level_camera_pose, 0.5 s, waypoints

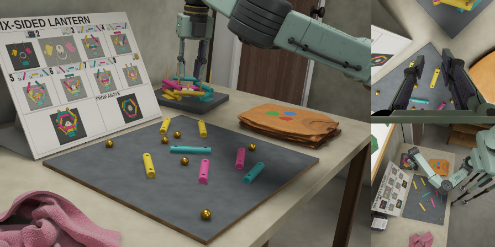R 36 282 1221, -1 100 0, 96 1 28, 32. Base. Camera 415, 3 33 94, 100 -8 0
R509570555499600500596501528032 B500500500

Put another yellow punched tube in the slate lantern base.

R517581529500600500600500506032
